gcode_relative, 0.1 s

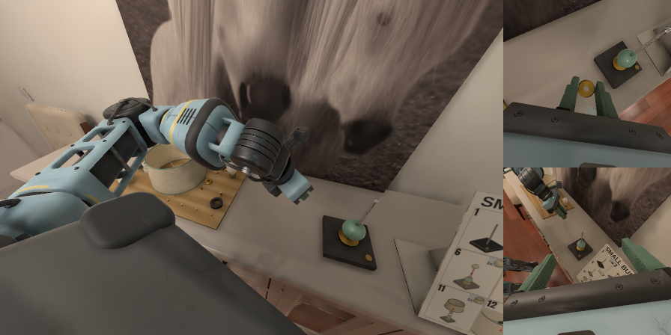R 406 -276 467, 36 75 -56, 93 -22 31, 110. L 449 118 185, 53 -26 -80, -44 -90 0, 27. Base. Head 35 41. Camera 149 49 506, 62 44 -65, 58 -82 0

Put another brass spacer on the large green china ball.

T2 G91 G1 X4.9 Y-22.4 Z7.6 A0.1 B0.0 C-0.5 S0.0
